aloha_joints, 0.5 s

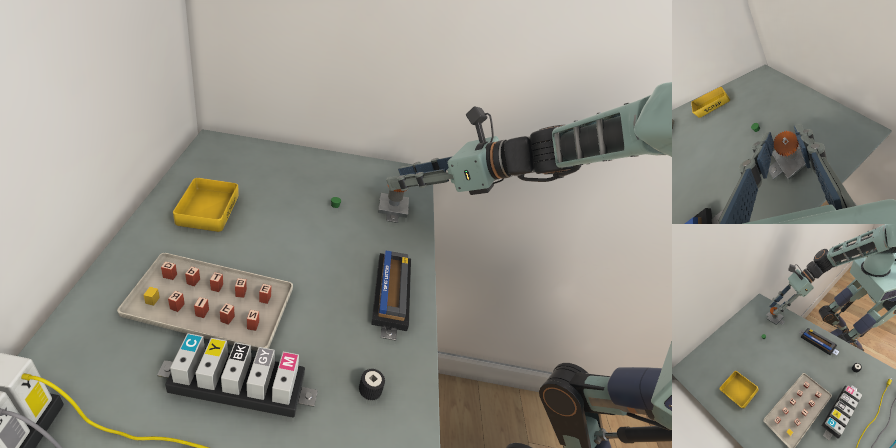R joints -65 51 -71 131 143 47 69, 614 71 878, 82 10 -56, 12 -99 0, 38. Torso joints 244. Base. Camera 254 765 1364, 46 -63 -63, -75 -65 10
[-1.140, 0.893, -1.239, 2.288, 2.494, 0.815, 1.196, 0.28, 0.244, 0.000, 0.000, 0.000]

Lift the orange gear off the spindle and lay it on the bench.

[-1.150, 0.869, -1.253, 2.286, 2.470, 0.798, 1.202, 0.21, 0.244, 0.000, 0.000, 0.000]
